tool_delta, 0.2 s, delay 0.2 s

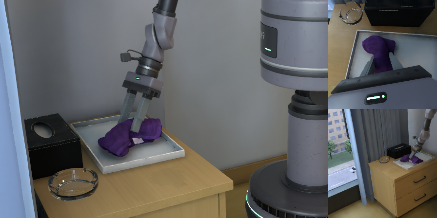R -124 540 1413, -37 87 -34, -68 0 74, 46. Camera 1136, -2 33 94, 100 5 0

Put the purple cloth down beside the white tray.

R517500451500500500531
